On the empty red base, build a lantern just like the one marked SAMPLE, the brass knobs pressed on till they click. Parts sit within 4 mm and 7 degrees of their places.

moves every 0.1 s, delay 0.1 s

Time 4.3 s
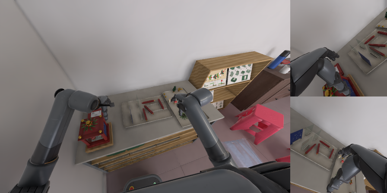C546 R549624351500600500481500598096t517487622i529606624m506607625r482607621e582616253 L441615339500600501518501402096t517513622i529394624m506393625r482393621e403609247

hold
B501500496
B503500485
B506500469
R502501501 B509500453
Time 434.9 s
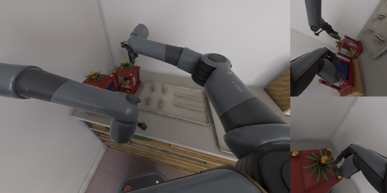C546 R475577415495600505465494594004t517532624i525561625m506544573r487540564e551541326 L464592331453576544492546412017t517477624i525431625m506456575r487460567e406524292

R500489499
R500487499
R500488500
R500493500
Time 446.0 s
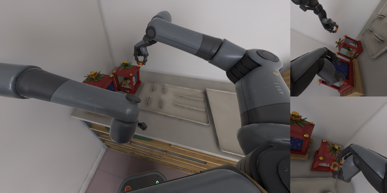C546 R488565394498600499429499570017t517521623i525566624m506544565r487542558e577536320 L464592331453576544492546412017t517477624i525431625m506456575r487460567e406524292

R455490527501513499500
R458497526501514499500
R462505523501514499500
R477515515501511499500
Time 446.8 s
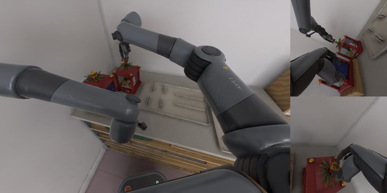C546 R465567408498600500452499587017t517521623i525566624m506544565r487542558e542536325 L464592331453576544492546412017t517477624i525431625m506456575r487460567e405524292

hold
hold
hold
hold
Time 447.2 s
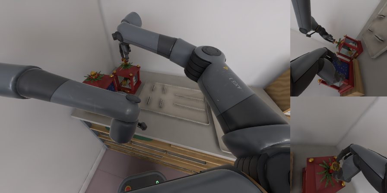C546 R465568408498600500452499587017t517521623i525566624m506544565r487542558e543536325 L464592331453576544492546412017t517477624i525431625m506456575r487460567e406524292

R500500500
hold
R500502499500500499500
R502504499
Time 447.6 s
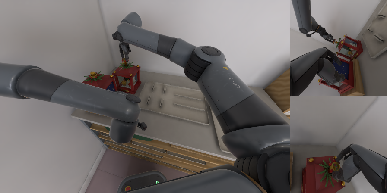C546 R465568408498600500452499587017t517521623i525566624m506544565r487542558e543536325 L464592331453576544492546412017t517477624i525431625m506456575r487460567e406524292

R502506499499500499500
R501507500
R500507500
R500508500
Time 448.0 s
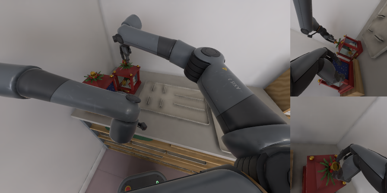C546 R465571408500600500452500587017t517521623i525566624m506544565r487542558e543537325 L464592331453576544492546412017t517477624i525431625m506456575r487460567e406524292

R500510500
R500511500e502500500
R500507500e503499499
Re501501500
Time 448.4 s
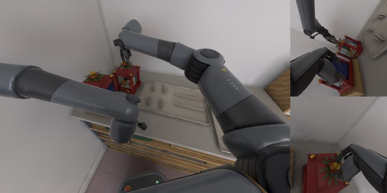C546 R465575408500600500452500587017t517521623i525566624m506544565r487542558e544538325 L464592331453576544492546412017t517477624i525431625m506456575r487460567e406524292

hold
hold
hold
R499502499
R499503499t501506499i500496499
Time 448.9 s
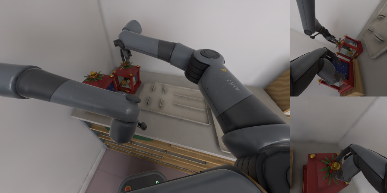C546 R465575408500600500452500587017t517521623i525566624m506544565r487542558e544538325 L464592331453576544492546412017t517477624i525431625m506456575r487460567e406524292

R499502500t500502500i500499500
Rt500499500i500501500
Rt500498500i500501500
Rt500498500i500502500
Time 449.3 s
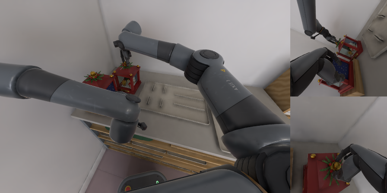C546 R465576408500600500452500587019t517521624i525568625m506544565r487542558e544538325 L464592331453576544492546412017t517477624i525431625m506456575r487460567e406524292

Rt500497500i500502500
Rt500497500i500503500
Rt500499500i500504500m500499504r500499503
Rm500500506r500499505
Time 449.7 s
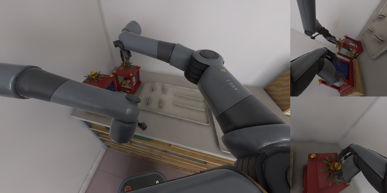C546 R465576408500600500452500587023t517518623i526570625m506544565r487542558e544538325 L464592331453576544492546412017t517477624i525431625m506456575r487460567e406524292

Ri500503500m500499507r500499505
Rm500500506r500499505
Rr500499504
hold
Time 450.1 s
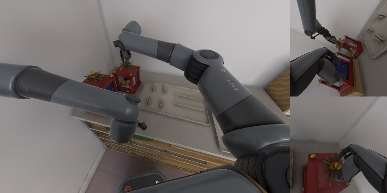C546 R465576408500600500452500587024t517518623i526574625m506543573r487540564e544538325 L464592331453576544492546412017t517477624i525431625m506456575r487460567e406524292

R500495500
R500489499m500500501
R500486499
R500488500
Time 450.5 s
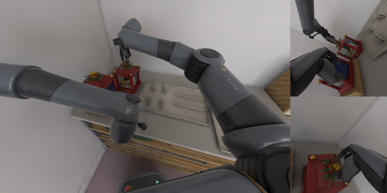C546 R465573408499600500452500587024t517518623i526574625m506543575r487540566e543537325 L464592331453576544492546412017t517477624i525431625m506456575r487460567e406524292

R500493500
hold
hold
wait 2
R502489499500502501500
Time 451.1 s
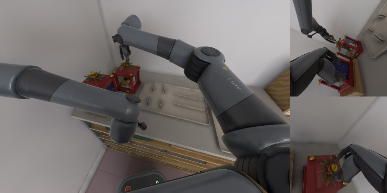C546 R465570408500600500452500587024t517518623i526574625m506543575r487540566e543536325 L464592331453576544492546412017t517477624i525431625m506456575r487460567e406524292

R507480498499505502500
R518482495499509505500
R530491491499513507500e541496500
R539500489498515508500
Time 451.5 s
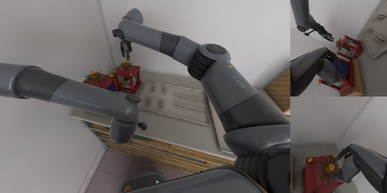C546 R469564407496600499458499591024t517518623i526574625m506543575r487540566e548534325 L464592331453577544492546412017t517477624i525431625m506456575r487460567e406524292

R542506488497516508500
R540510488497516508500
R537511488498516509500
R532514490498516509500
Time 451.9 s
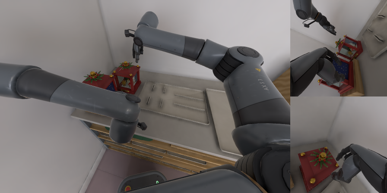C546 R485566402483599499481498598024t517518623i526574625m506543575r487540566e569536322 L464592331453576544492546412017t517477624i525431625m506456575r487460567e405524292

R527519492497515508500
R520524494497515508500e522508490
R512529496498516508500e515510493
R504535498498516508500e508516497
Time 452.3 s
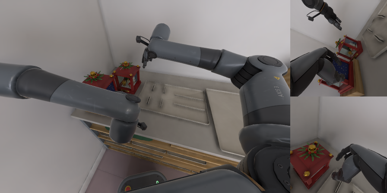C546 R496574399470595502505500600024t517518623i526574625m506543575r487540566e583540317 L464592331453576544492546412017t517477624i525431625m506456575r487460567e405524292

R498540500497516509500e502521501
R492543502497516509500e494523503 Le500501500
R489547503498516508500e489527505
R487548503499514507500e488527504
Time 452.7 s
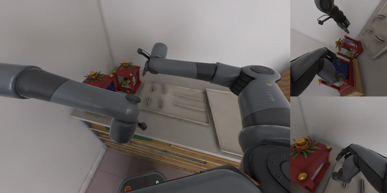C546 R496591399458591507528506596024t517518623i526574625m506543575r487540566e584548317 L464592331453576544492546412017t517477624i525431625m506456575r487460567e405524292

R488548502499512506500
R490540502499508505500
R493532502500504503500
R495525502500502501500
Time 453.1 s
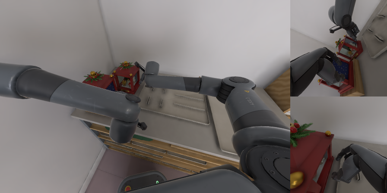C546 R491610400452587513544511589024t517518623i526574625m506543575r487540566e578560319 L464592331453576544492546412017t517477624i525431625m506456575r487460567e406524292

R496520501
R498511500
hold
R500499500
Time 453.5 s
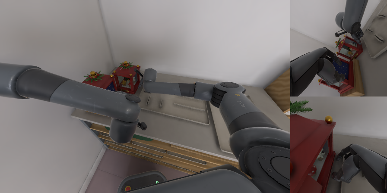C546 R489619400451586514545511589024t517518623i526574625m506543575r487540566e575565319 L464592331453576544492546412017t517477624i525431625m506456575r487460567e406524292

hold
hold
R498505500
R496509501e495503501
R494509502500500501500e493503502
